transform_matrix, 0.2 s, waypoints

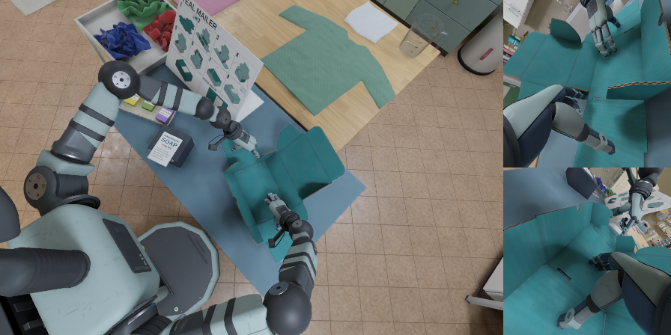R 507 -130 868, -8 3 -100, 27 96 0, 81, tips 13 -17 99, 17 93 101, 1 98 98, -11 99 97. L 562 103 906, -2 -2 -100, -58 82 0, 61, tips 13 11 103, 13 -90 103, 5 -36 62, -9 -34 56. Base. Camera 310 -179 1814, 25 23 -94, 79 -61 6
right matrix: -0.961 0.267 -0.075 0.507 0.266 0.964 0.026 -0.130 0.079 0.005 -0.997 0.868; gripper: 0.081; thumb: 0.013 -0.017 0.099; index: 0.017 0.093 0.101; middle: 0.001 0.098 0.098; ring: -0.011 0.099 0.097
left matrix: -0.816 -0.577 -0.023 0.562 -0.577 0.816 -0.019 0.103 0.030 -0.002 -1.000 0.906; gripper: 0.061; thumb: 0.013 0.011 0.103; index: 0.013 -0.090 0.103; middle: 0.005 -0.036 0.062; ring: -0.009 -0.034 0.056
base: 0.000 0.000 0.000

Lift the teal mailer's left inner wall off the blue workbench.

right matrix: -0.959 0.262 -0.108 0.502 0.263 0.965 0.006 -0.134 0.106 -0.023 -0.994 0.850; thumb: 0.013 -0.007 0.102; index: 0.017 0.089 0.102; middle: 0.003 0.093 0.102; ring: -0.010 0.099 0.097
left matrix: -0.816 -0.578 -0.027 0.570 -0.577 0.816 -0.017 0.116 0.032 0.001 -0.999 0.901; index: 0.013 -0.089 0.104; middle: 0.005 -0.036 0.063
